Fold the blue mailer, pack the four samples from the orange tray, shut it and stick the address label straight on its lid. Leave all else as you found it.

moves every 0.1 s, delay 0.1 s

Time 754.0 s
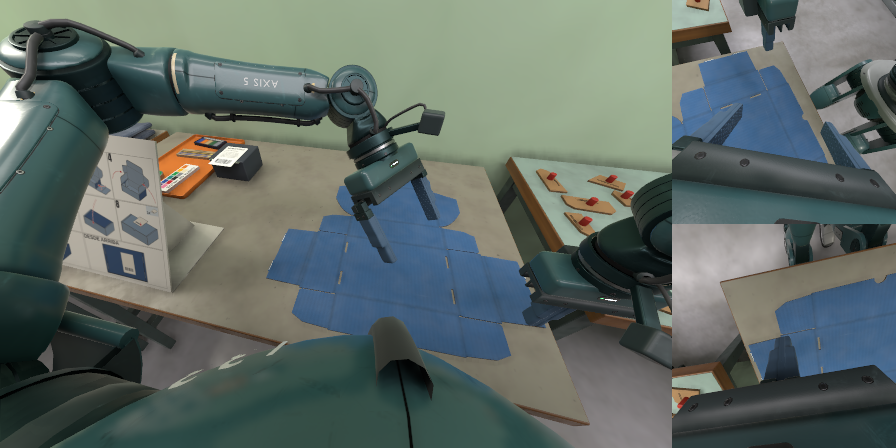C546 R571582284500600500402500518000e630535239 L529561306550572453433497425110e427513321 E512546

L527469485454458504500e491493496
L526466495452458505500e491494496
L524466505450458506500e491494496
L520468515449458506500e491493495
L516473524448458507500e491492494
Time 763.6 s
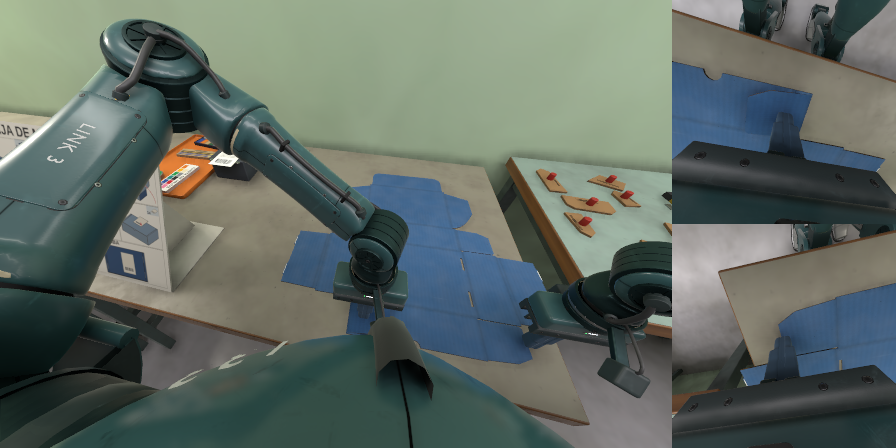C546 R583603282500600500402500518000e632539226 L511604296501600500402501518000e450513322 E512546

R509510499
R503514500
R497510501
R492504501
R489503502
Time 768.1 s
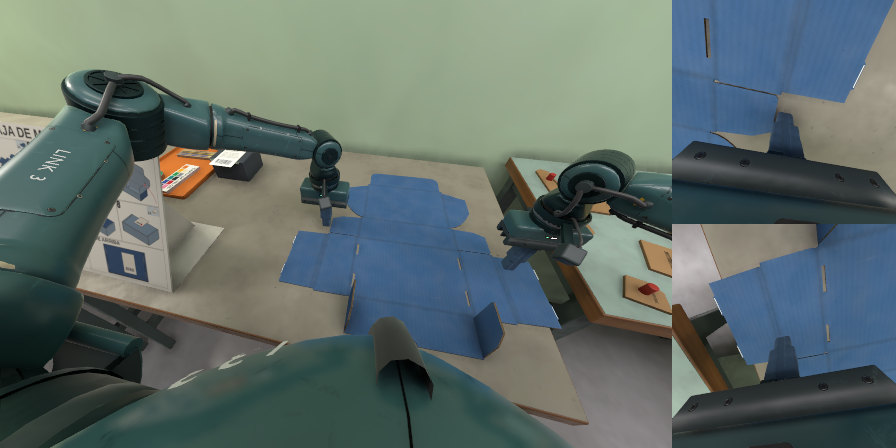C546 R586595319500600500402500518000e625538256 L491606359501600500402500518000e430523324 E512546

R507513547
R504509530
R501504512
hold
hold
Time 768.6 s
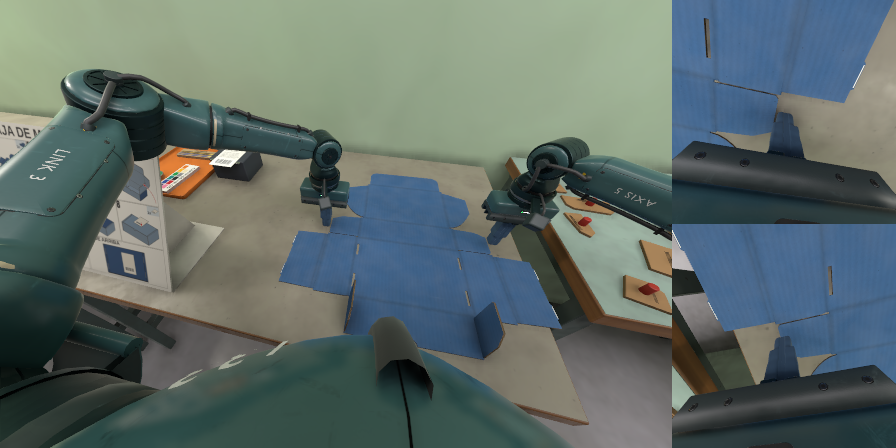C546 R589600337500600500402500518000e618541268 L491606359501600501402500518000e430523324 E512546

hold
hold
R500502502
hold
hold
hold
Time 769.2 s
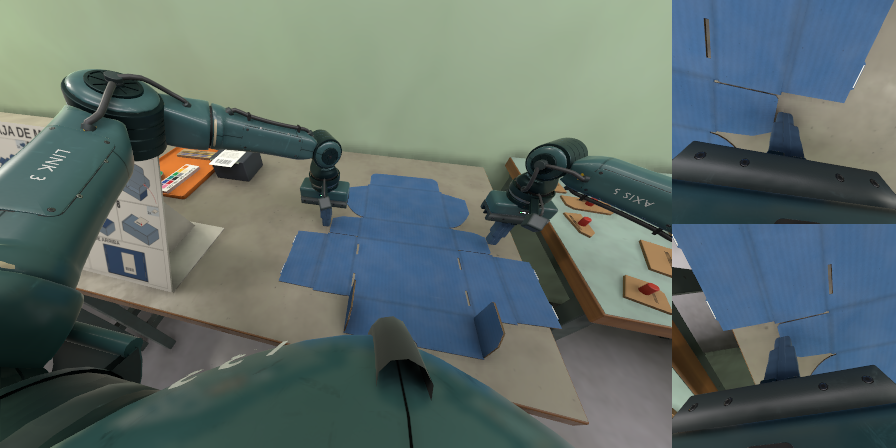C546 R589600337500600500402500518000e618541268 L491606359501600501402500518000e430523324 E512546

R500506505
R501513509
R500518507
R500519503
R500513501
hold
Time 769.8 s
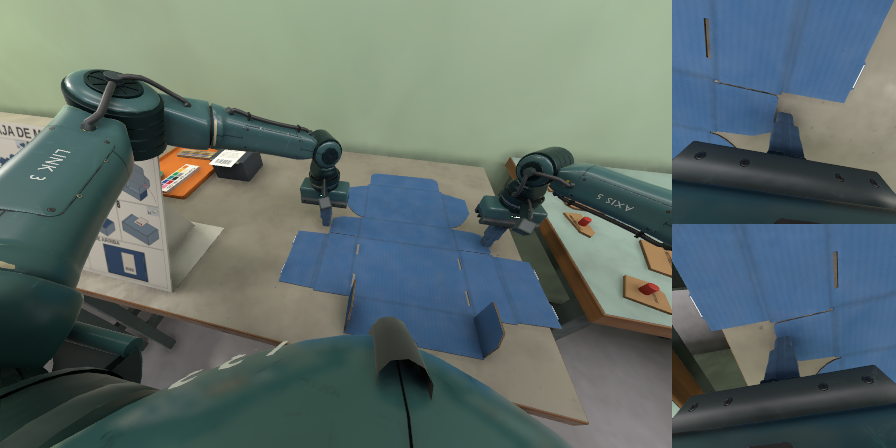C546 R589606340500600500402500518000e617543270 L491606359501600501402500518000e430523324 E512546

R501507500
hold
L501506500
L503505500
L506504499
L509503499
L510501499
L507497499
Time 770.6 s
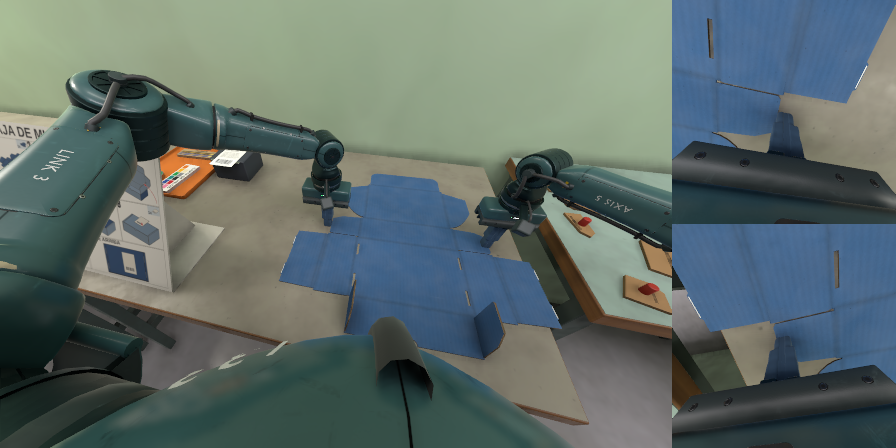C546 R589606340500600501402500518000e617543270 L492606359500600500402500518000e432524325 E512546

L507492499499500497500
L508486499497500488500
L511481498496500479500e469501494
L515480497495500472500e462509492
L521478496495500471500e466515492
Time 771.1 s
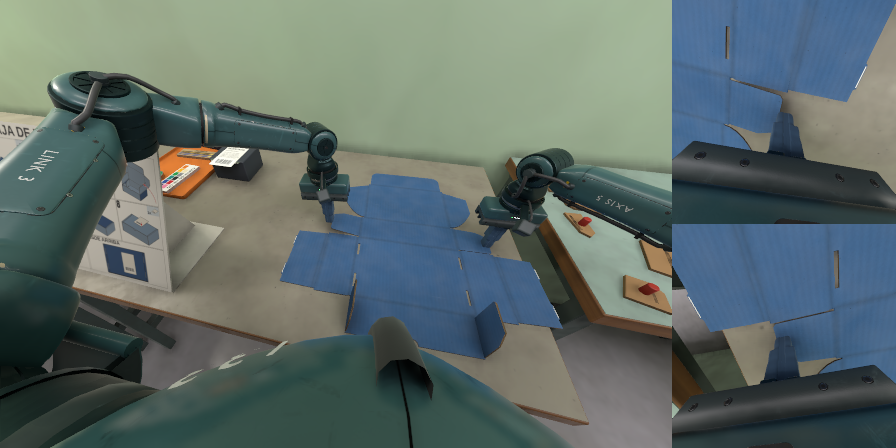C546 R590606340500600501402500518000e617543270 L493601359513599498402514517000e425523323 E512546

L529480494496500481500e490507498
L537483493499501496500
L543491492502501510500
L541504492503501520500
L536508494504500522500
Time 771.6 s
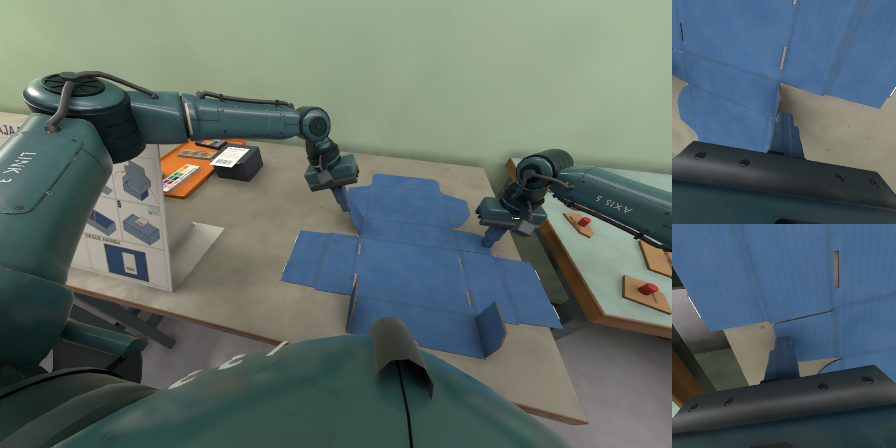C546 R590606340500600501402500518000e617543270 L506591357532594494407533517000e425523323 E512546

L531513495504500521500
L524523496503500515500e554504498
L516528498502500509500
L508526499501500504500
R497506500 L503519500
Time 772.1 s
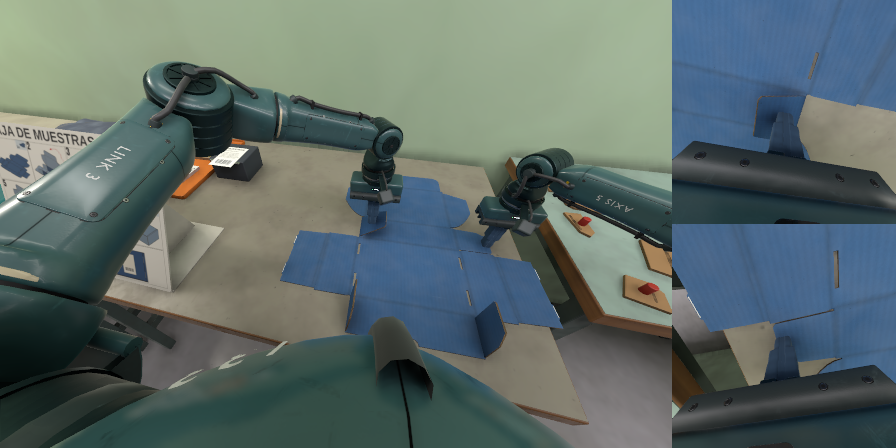C546 R590606340500600501402500518000e617543270 L521600354502600500402502518000e454522324 E512546

R495500501 L500511501
R494494503
R502492502500499500500
R514494499
R518500497
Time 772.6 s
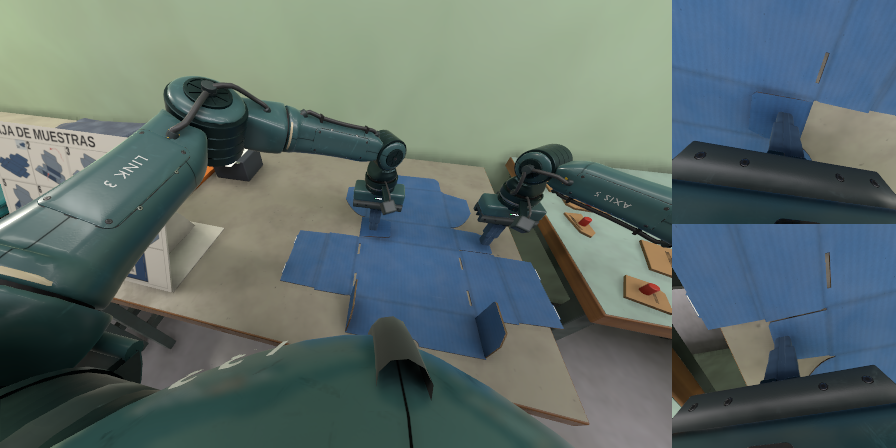C546 R590604340500600500402500517000e617542270 L522604353501600500402501518000e456525324 E512546

R515504498
R508510499
R502514500
R496511501
R492504502
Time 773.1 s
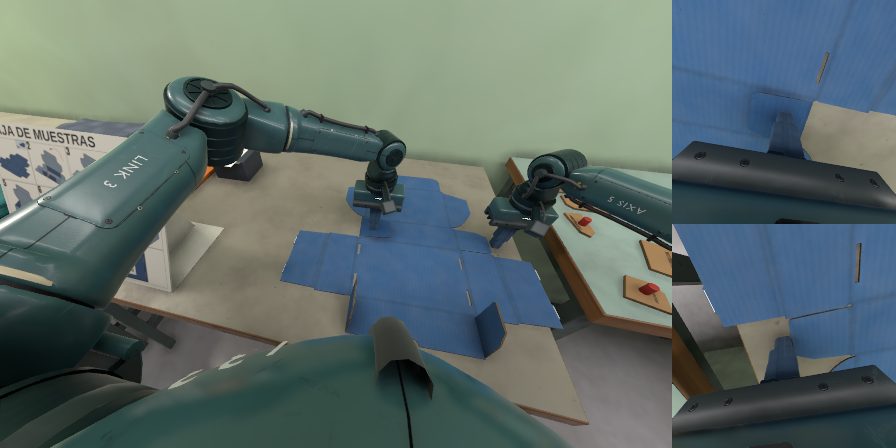C546 R595607339500600500402500517000e618543268 L522604354501600500402501518000e456525324 E512546

R489503502
R487502502
R489498502
R491493502500499504500
R491486503502500512500
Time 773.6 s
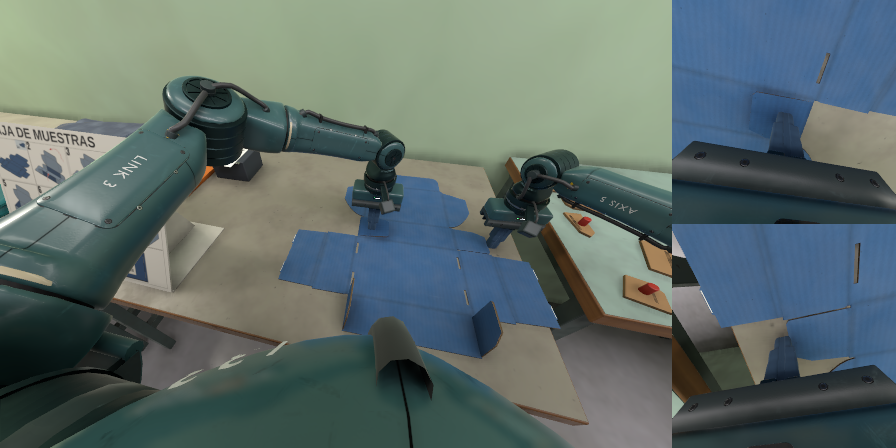C546 R593606339502600500402502518000e617543269 L521604354500600500402500518000e456525324 E512546

R489482503504500522500 L503504498
R484481504506499529500
R479480504506499529500
R470481506504499518500
R462484507500499504500
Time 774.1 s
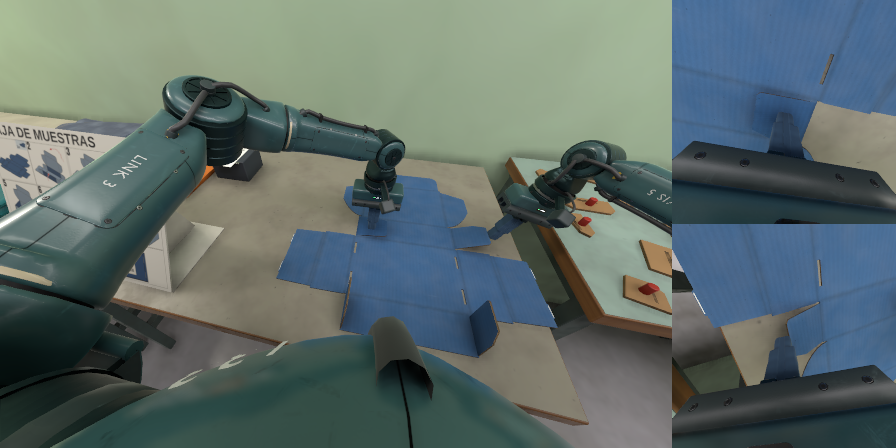C546 R589597340467594506407467517000e621544264 L521604354500600501402500517000e456525324 E512546

R457492508498499490500e486489525
R457505507496499481500
R460519507495499477500
R466532506494500478500
R476524506497500484500
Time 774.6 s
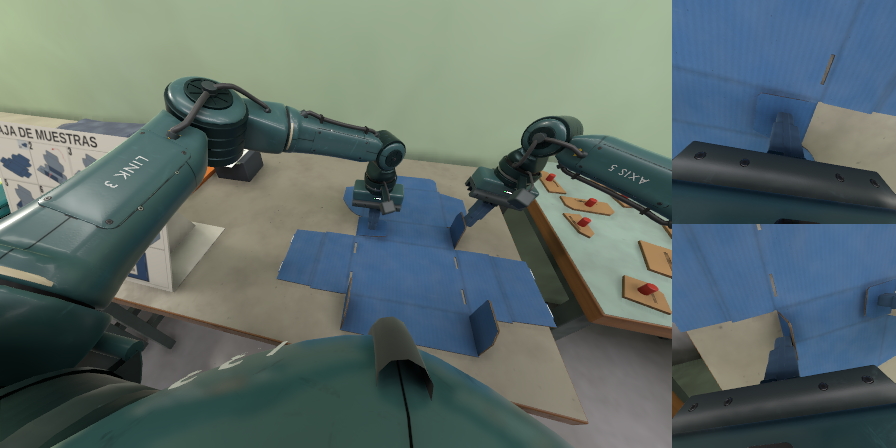C546 R571593343484599503403484517000e614540275 L521604354500600501402500517000e457525324 E512546

R484526503498500490500
R492526501
R497520501500500499500 L501501499
R501510500 L499482499
R501505500 L498461499500501500510e493478498
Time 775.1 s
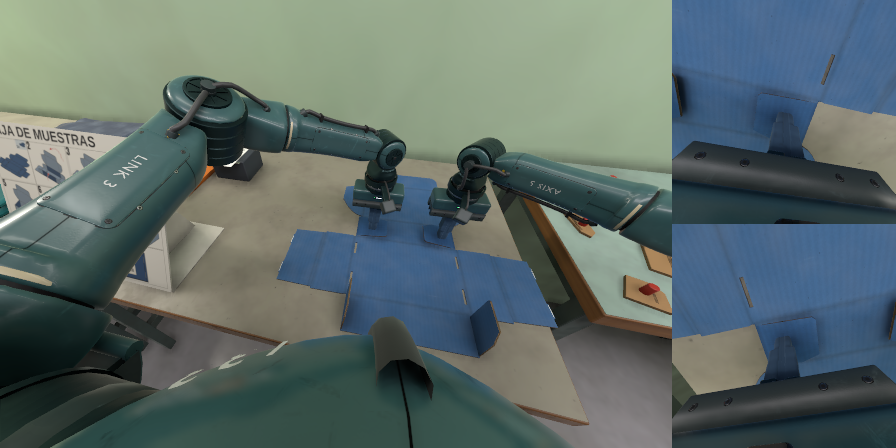C546 R563604345500600500402500518000e605543283 L521604354500600500402500518000e456525324 E512546

R501505500 L496450496500504500508e489470496
L496454487500508500519e488470495
L495467477499514500500
L495480470499520500530
L496490466500523500500
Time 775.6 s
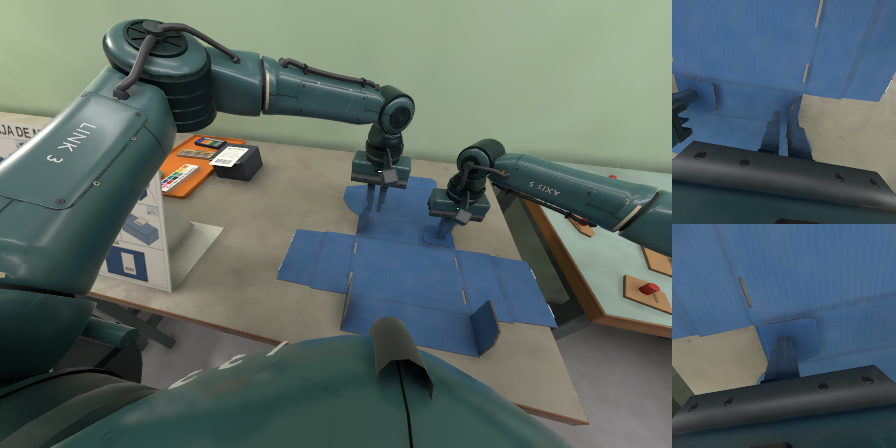C546 R563604345500600500402500518000e605543283 L519583348501600500404501529016e450512322 E512546

L497493465500524500526
L499496464500526500500e493493498
R501501500 L500499464499528500523e497494498
R502483500 L503503464499530500500e501497499
R504462499500500500510 L504505463500532500521e504500500
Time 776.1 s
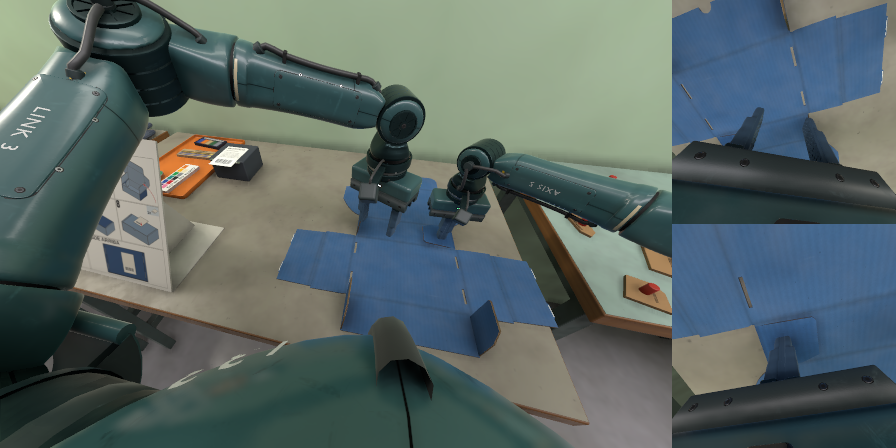C546 R563604345500600500402500518000e605543283 L518579330501600500427500568059e445507321 E512546

R505449493500504500508 L504507462500533500500e507501500
R506453485500508500521 L504508462500533500521
R508467475500514500500 L505508462499532500500
R509480468500519500528 L505507462499532500520
R508488463500523500500 L504507462500533500500
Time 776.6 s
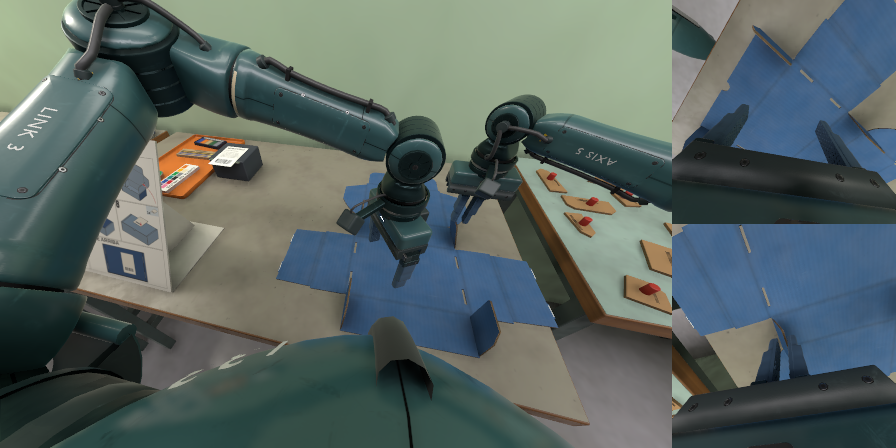C546 R566583337500600501405500532022e613533276 L521583308501600500482500598100e449509321 E512546

R506491462499525501525 L504507465500531500500
R503494463499526501500 L503505478500519500500
R500497464499528500521 L501502492500507500500
R495500465500531500500e513496479
R493501465500532500520 Le500497499
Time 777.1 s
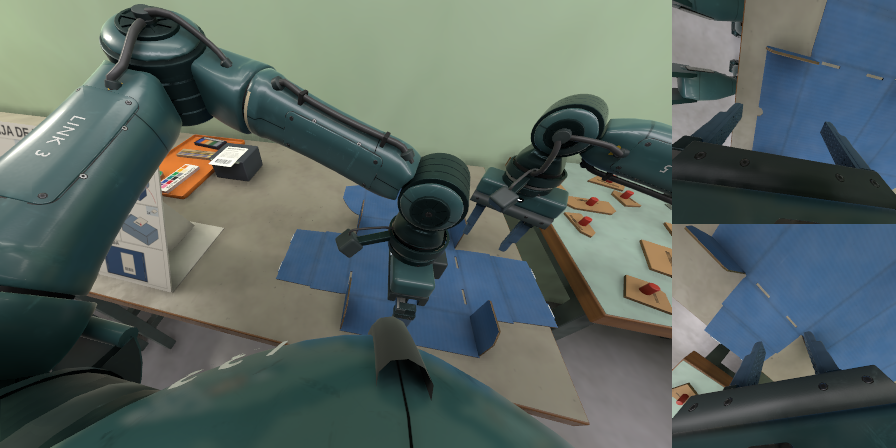C546 R568580320500600500426500568060e620533266 L522586296500600500518500598109e453510321 E512546

R492502465499533500500
R492502468499531501500
R495502479500520501500
R498501492500508500500
hold
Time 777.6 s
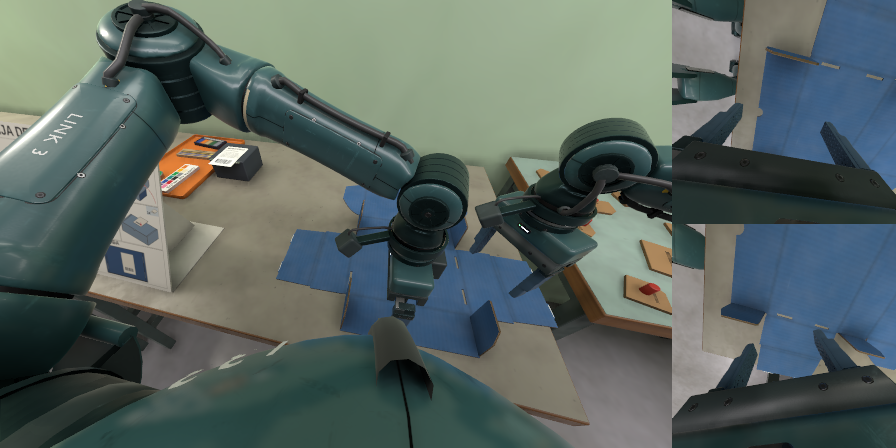C546 R565581303500600501470499595080e625532258 L522586297500600500518500598109e454510321 E512546

hold
hold
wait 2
R500499500
hold
hold
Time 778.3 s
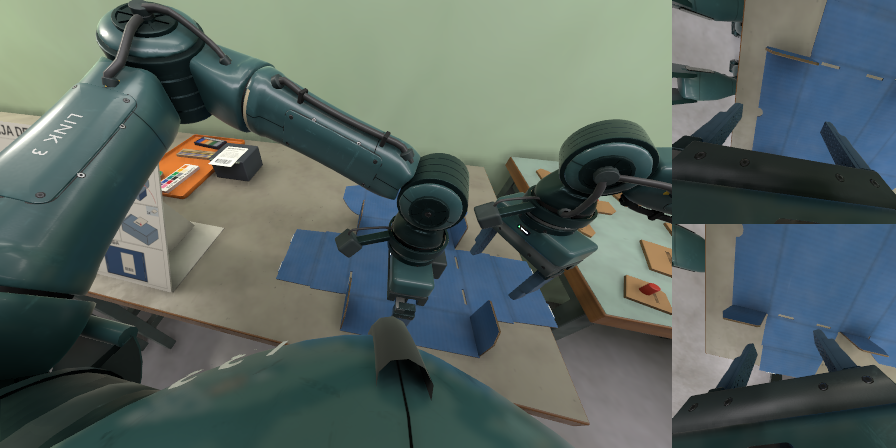C546 R565580303500600500471500596080e624532258 L522586297500600500518500598109e453510321 E512546

hold
R497501486500513500514
R493502472500526500528
R491503464500533500500
R491503467500531500500
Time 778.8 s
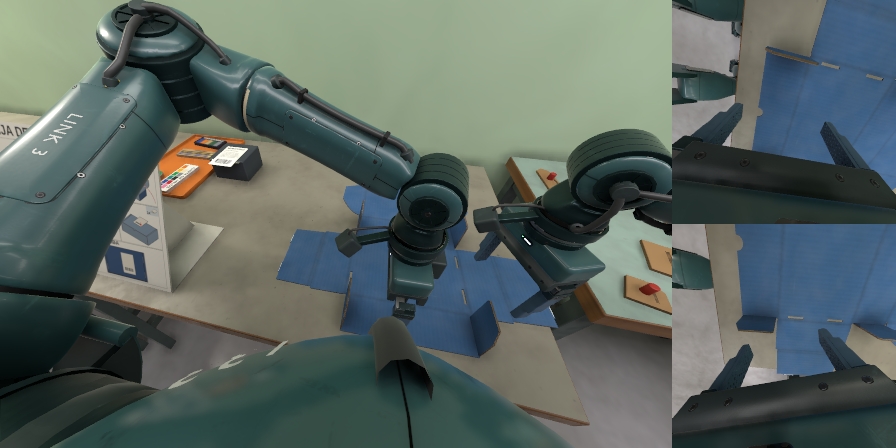C546 R563581296500600500494500600097e625532256 L522586297500600500518500598109e453510321 E512546

R495502479500520501500
hold
hold
R500500500499500500500
R499500500
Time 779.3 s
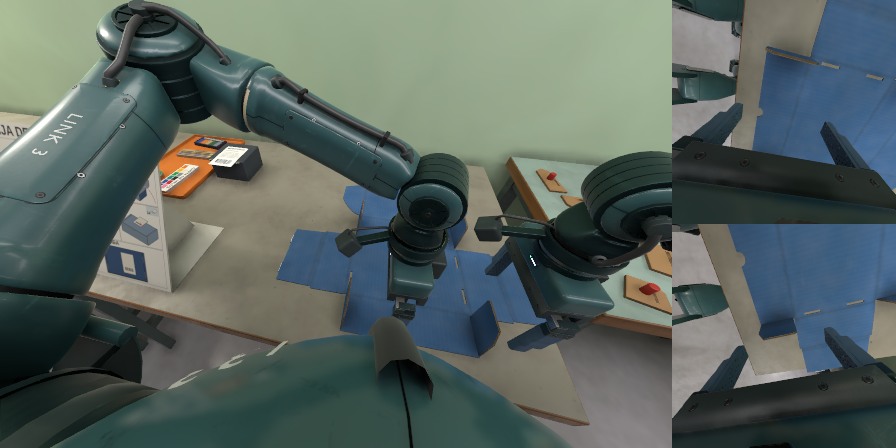C546 R562581288500600500518500598108e627532252 L522586297500600500518500598109e454510321 E512546

hold
R500502500 L500503500
R501512500 L500521501
R500522500 L500540501
R500527500 L500545501
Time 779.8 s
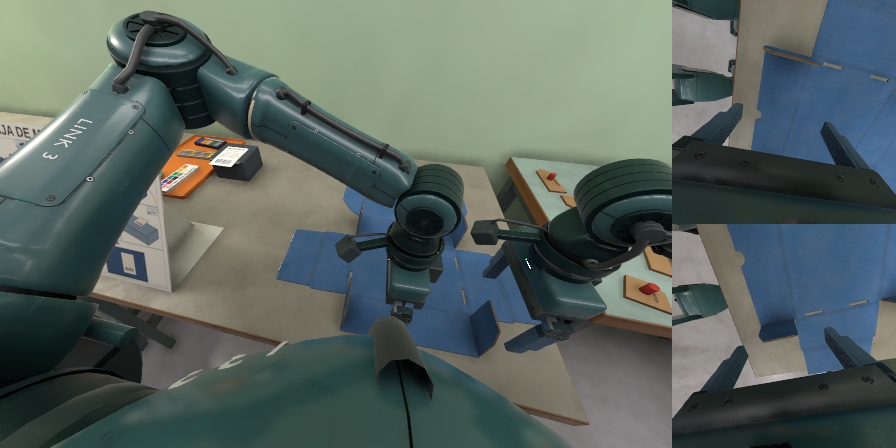C546 R562585288500600500518500598108e627533252 L522591297500600500518500598109e454511321 E512546

R500528500 L500540501e509520503
R501528499 L499531500e506515502
R501526500 L499523500e505511501
R501515506 L500513500
R502503512
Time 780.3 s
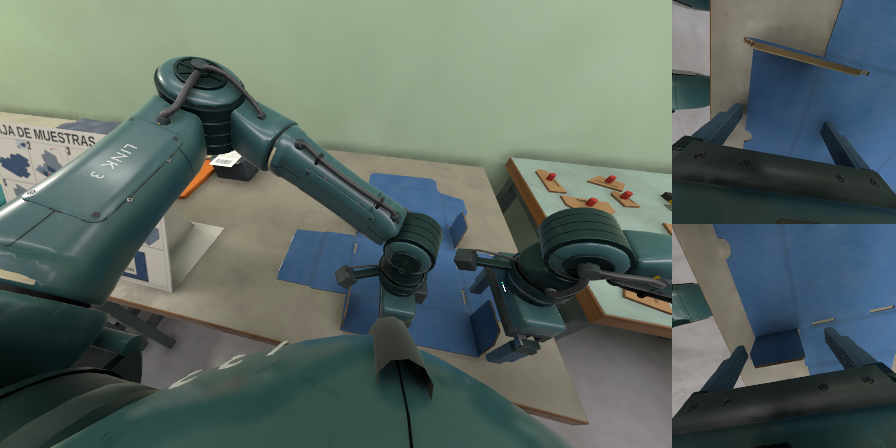C546 R562599289500600500518500598108e627540252 L522606298501600503517497598109e459520323 E512546

R503492515e498493506
R503486513
R504483517
R504483520
R504485524
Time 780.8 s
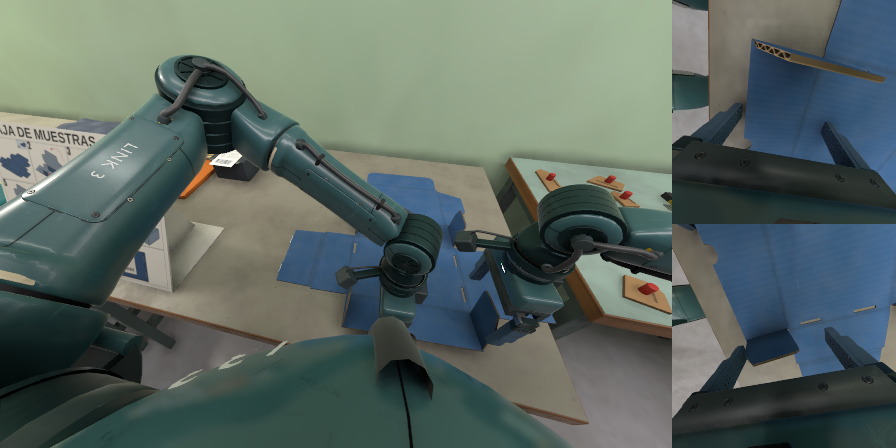C546 R563593295500600499518501598109e626537255 L522606298501600503517497598110e459520323 E512546

R505488527
R506491528
R506494530
R506500530
R507505530
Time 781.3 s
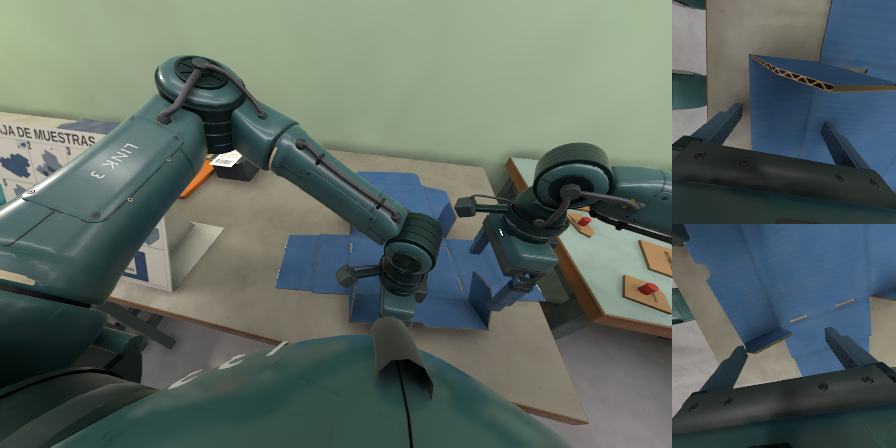C546 R565588307499600498517502598109e624535260 L522606298501600503517497598110e459520323 E512546

R507510527503501499500
R505514522
R504514517
hold
hold
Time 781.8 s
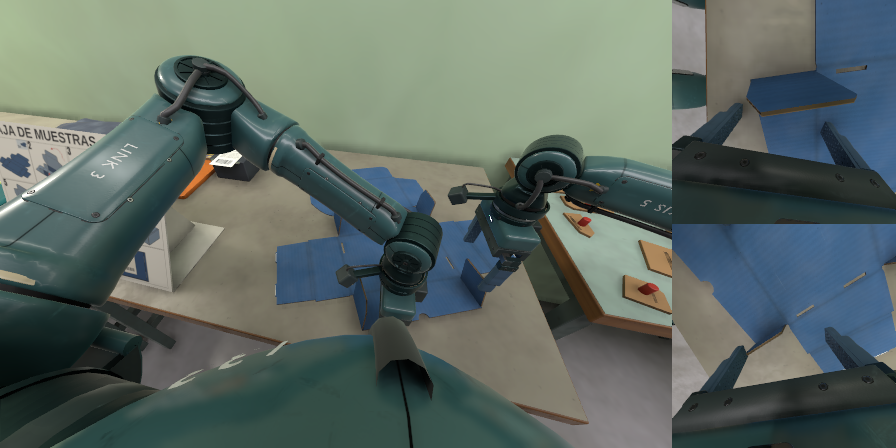C546 R566590315500600497518503598109e621536265 L522606299501600503517497599110e459520323 E512546

hold
R500492499503499500500 L499511497
R500482493503497500500 L499510497
R501481485502488500500
R503489481501479500500 L499509497
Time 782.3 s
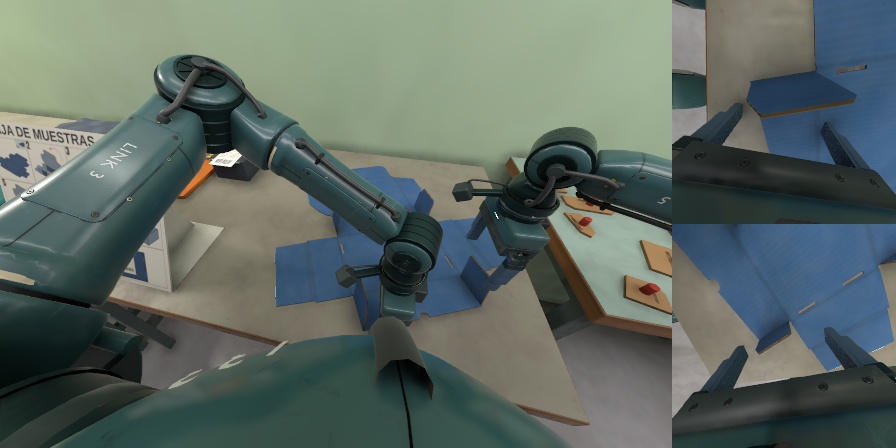C546 R566586313500600499514501599108e622535264 L522606298501600503517497599110e458520323 E512546

R504502482500475500500
R503513485500478500500e507502487 L499508497
R502526491500486500500e504505492
R502534496 L499507497
R502535498
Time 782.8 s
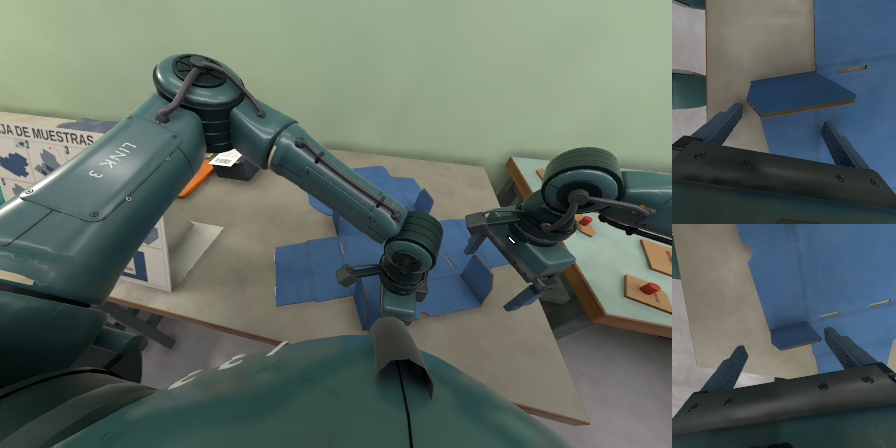C546 R568591306500600500480500598108e625534257 L522605298501600503517497599110e458519323 E512546

R501530498 L499506497
R501519495
R501509491500501500500
R500502486500504500500 L499505495
R499501481500508500500 L500505494
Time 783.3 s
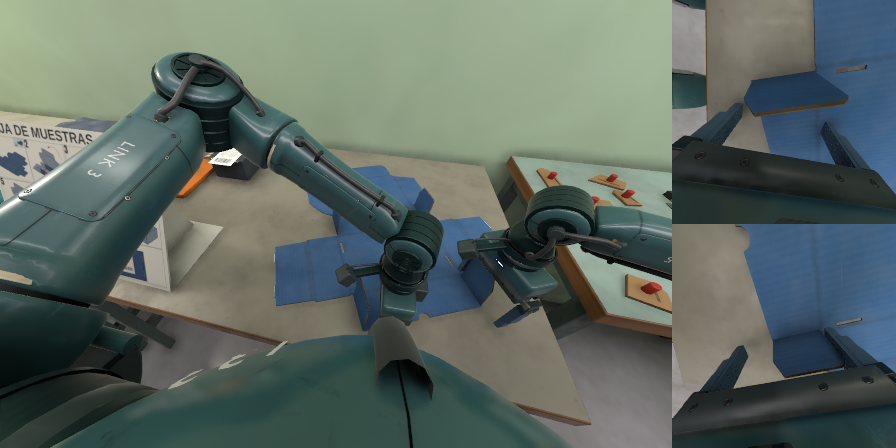C546 R568601302500600500483500598108e626539254 L522605298501600503517497598109e458519322 E512546

R498501479500510500500 L500505494
R497501479500510500500 L500505494
R496500480500510500500 L500505495
R495500480499510500500 L500505495
R495501480499511500500 L500505495
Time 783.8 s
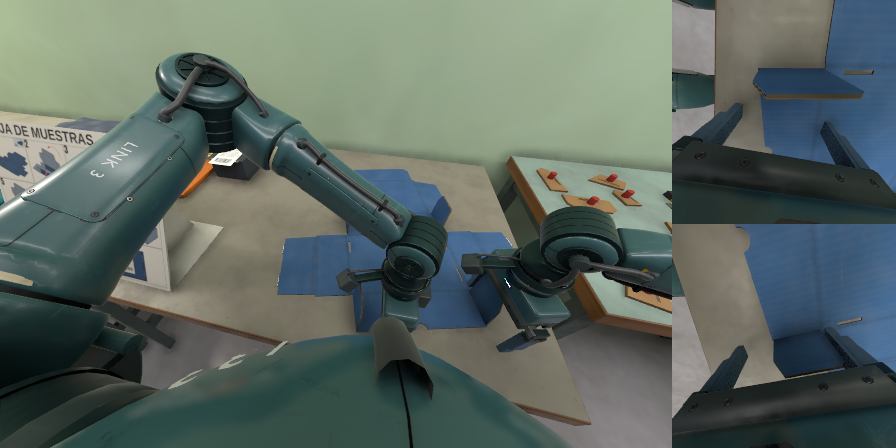C546 R567601292500600501499499600109e628539250 L523605295501600503518497598109e459519322 E512546

R494502480500511500500 L500506495
R494502479500511500500 L501506496
R494500483500510500500 L500505496
R498495497499506500500
R503491512 L499505499
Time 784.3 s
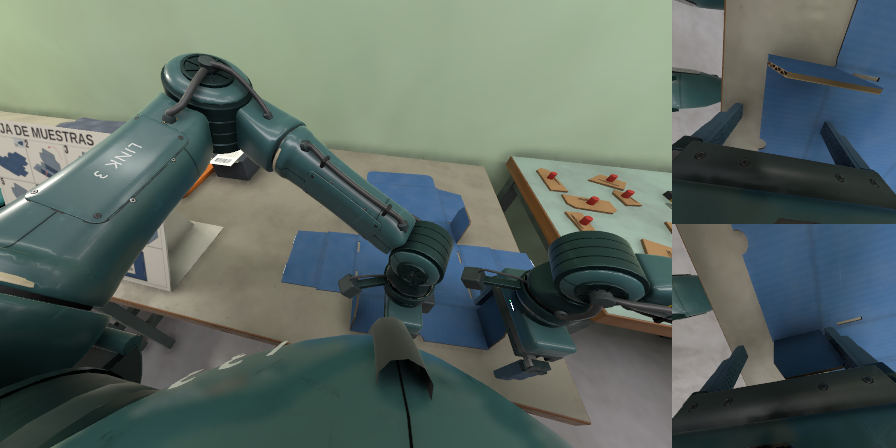C546 R564601283500600501517499599108e629540246 L523605293501600503518497598109e461519322 E512546

R504492514
hold
hold
R500500501
hold
hold
hold
R501501501
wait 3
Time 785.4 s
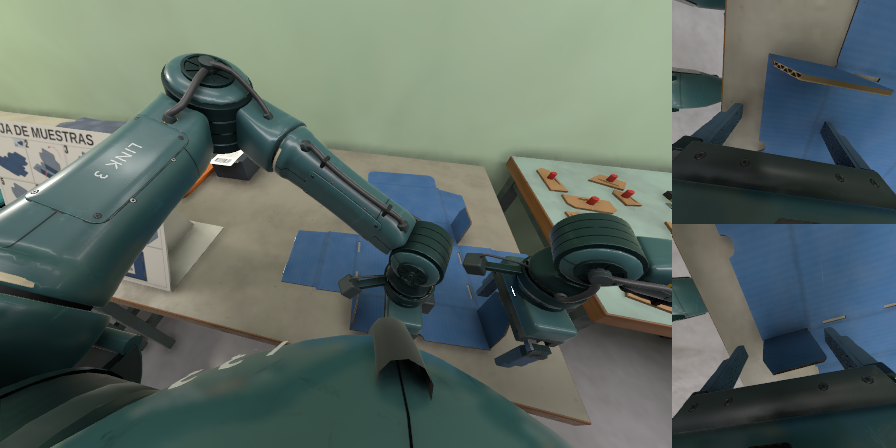C546 R565598287500600500518500598108e628539248 L523605293501600503518497598109e461519322 E512546

R500500502 L500499500497500501500
R501500503500499501500 L500493501496500501500
R501500504 L503490505492499501500
R502500504500499500500 L506490507489497502496
R501501504 L507494509489497502500
R501501504500499500500 L506497508491497501500e498507502
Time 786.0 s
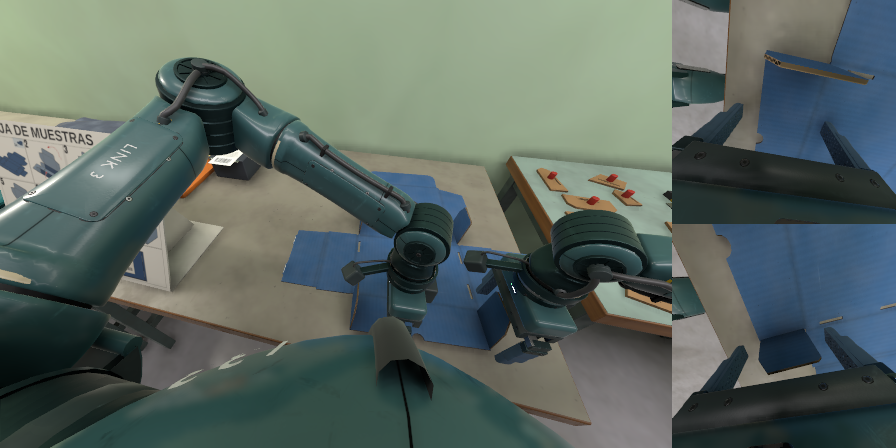C546 R565598289500600500517500599108e628539248 L524602295499600493516507598105e458521323 E512546

R501500503500498500500 L503504504495499501500
R502500503 L501511500
R502501504500499500500 L500516497499500500500
R502501505500499500500 L500519497
R502501508 L500519496
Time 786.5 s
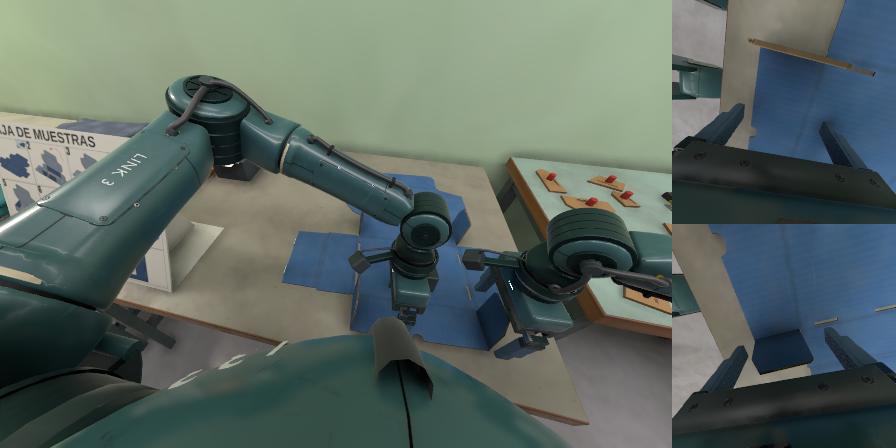C546 R566599291500600500514500599108e628539249 L526604297498599486513514598105e459525324 E512546

R502500510
R502496511
R502492510
R502489510
R502488512
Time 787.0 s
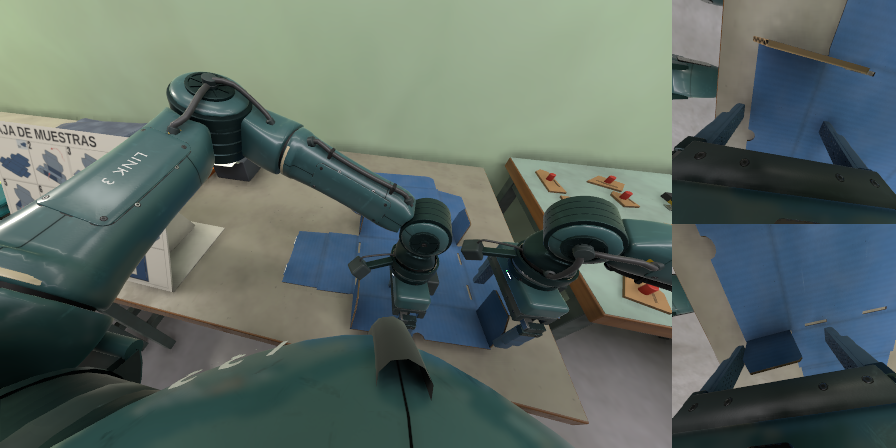C546 R567597295500600500514500599108e628539251 L526604298499600491513509599105e460524324 E512546

R503487515
R503488516
R503493512
R502498509
hold
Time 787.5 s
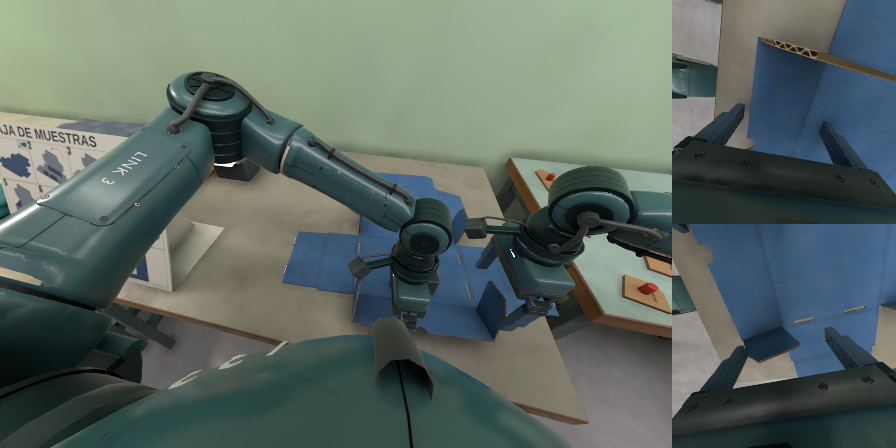C546 R567591299500600498513502599109e627537254 L527604298500600491512509599105e460524324 E512546

hold
R503499510502499500500
R503497516
R504497521
R504499523e497496508
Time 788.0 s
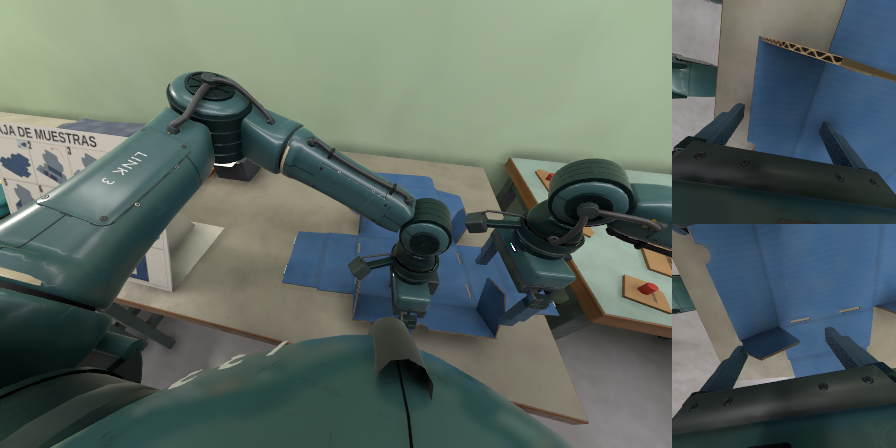C546 R568590301500600498512502599109e626537256 L527604298500600491512509599105e460524324 E512546

R505501524
R505504525
R505507525
R504510524
R504513523504500499500
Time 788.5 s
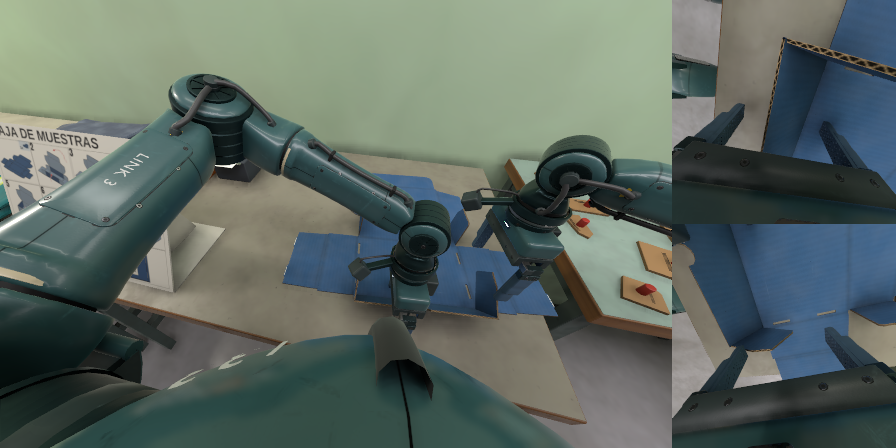C546 R569588311499600497512503599109e624536261 L527605298500600491512509599105e460524324 E512546

R504516522
R505519519
R504520515
R503518508
hold
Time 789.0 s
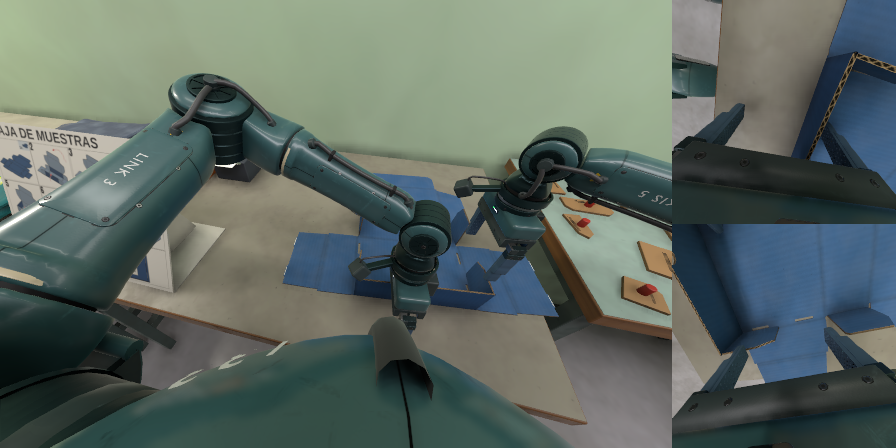C546 R570589321499600498512502599107e621537266 L527605298500600491512509599105e460524324 E512546

R502514500
hold
L499514496
L499505498
L500495500492500501500
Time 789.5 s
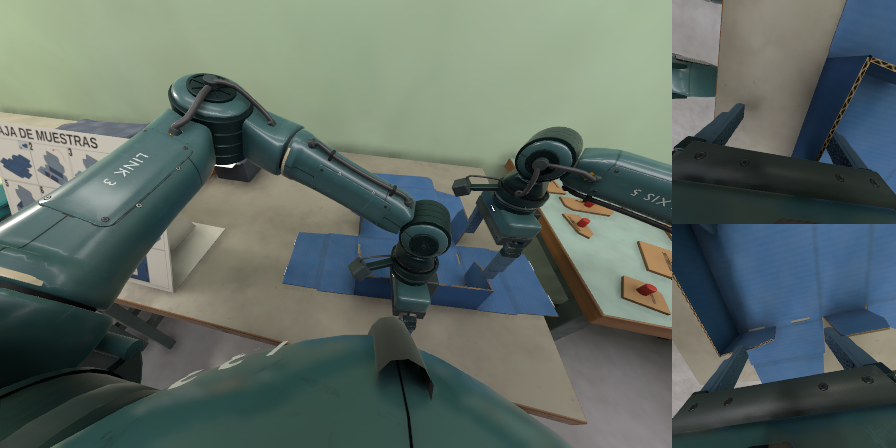C546 R570590322499600498512502599107e620537267 L527605298500600491512509599105e460524324 E512546

L500491503
L502491508
L503495518
L504499529
L505501535e500502500
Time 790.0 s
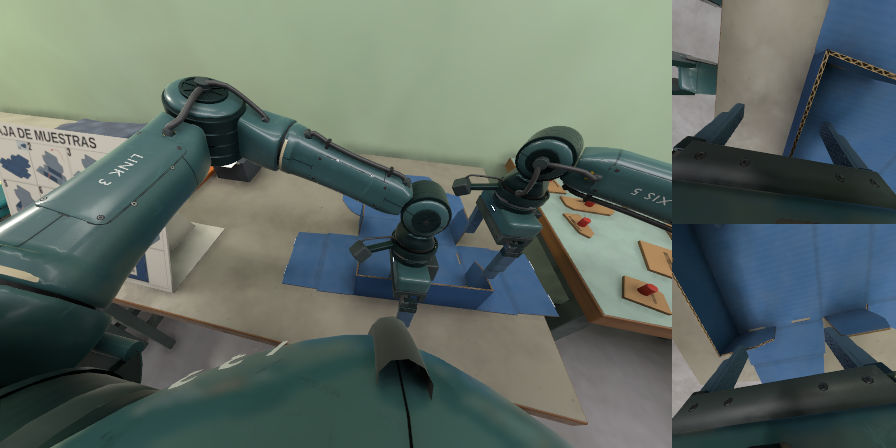C546 R570590321499600498512502599107e620537267 L527601303499599485512515598105e457525324 E512546

L505502535e501504500
L504502526e502504500
L502504516
L502509508
L501514503
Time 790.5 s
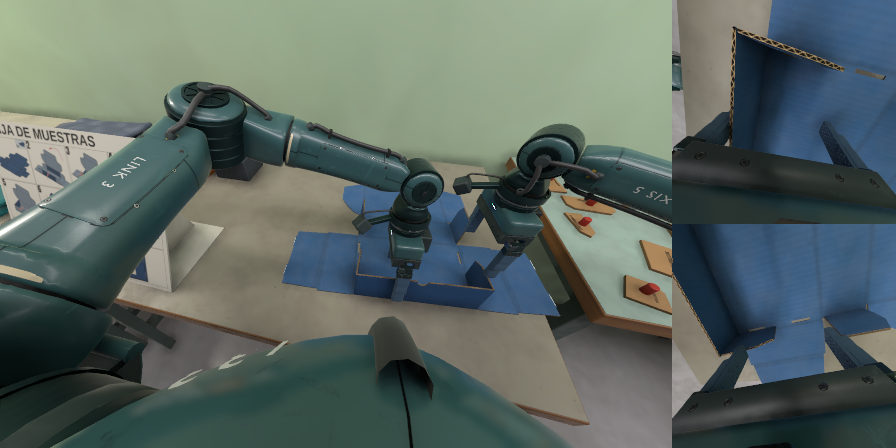C546 R570589321499600498512502599107e620536267 L529602316499599484512516598106e457526324 E512546

L501518502
R502511499 L500522502
R502497500e503494496 L500522502499500501500
R502483503
R503480514
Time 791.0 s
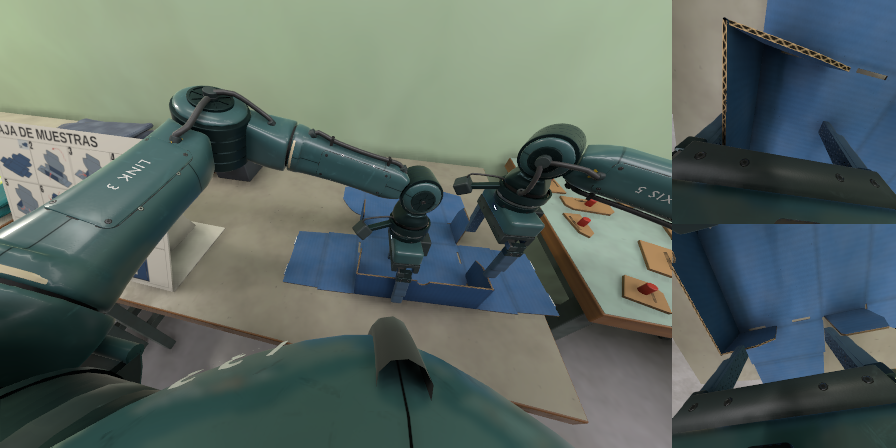C546 R570587322500600499512501599108e620536267 L529604316499599489512511599103e458527325 E512546

R503488526
R505497539
R507500548
R507503546
R506508538
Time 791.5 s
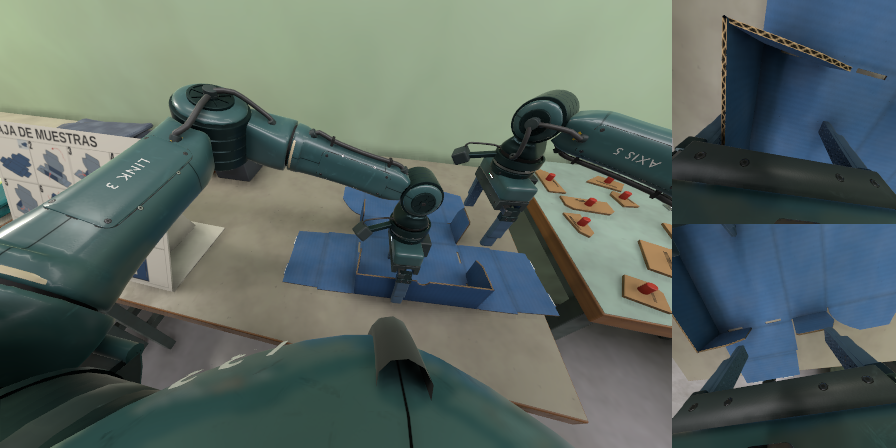C546 R572582338500600500512500599108e615533275 L529604316499600490512510599103e458527325 E512546

R504518524
R503528512
R502532503
R501530501
R500521497
